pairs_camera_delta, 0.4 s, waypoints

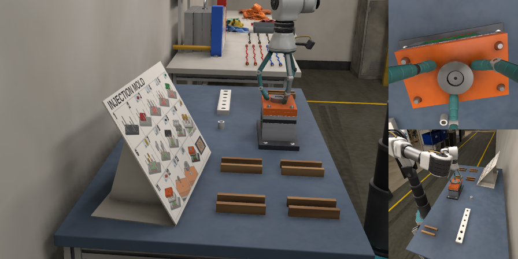R 265 -100 1517, -1 95 32, -71 22 -67, 58, tips 0 -35 199, 31 18 199, -30 18 199. Base. Camera 532, 1 -94 -33

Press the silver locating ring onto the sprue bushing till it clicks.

position x=+11 y=-47 z=-16 rotation rx=+0.1 ry=+0.4 rz=-0.2 grip=+1 thumb thumb_x=+0 thumb_y=+0 thumb_z=+0 index index_x=+0 index_y=-1 index_z=+0 middle middle_x=-1 middle_y=+0 middle_z=+0 | base forward=+0 left=-1 turn_left=+0.0
